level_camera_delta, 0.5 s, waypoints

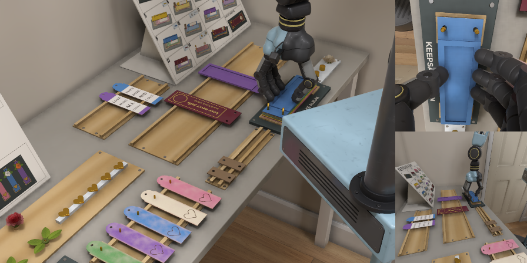R 211 801 1241, 0 100 -1, -84 1 54, 33, tips 0 -30 176, 30 26 178, 0 26 178, -30 26 178. Camera 853, 0 60 80, 100 1 0

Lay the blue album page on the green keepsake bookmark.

R501500500500500500508t500497500i500505500m500505500r500505500
